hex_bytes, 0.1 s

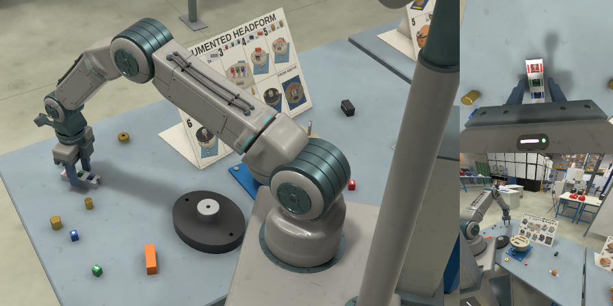R -372 1052 1101, 0 100 0, 35 -1 94, 47. Base. Camera 1079, 0 66 75, 100 -1 0

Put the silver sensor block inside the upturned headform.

800800800800800800D27800800800
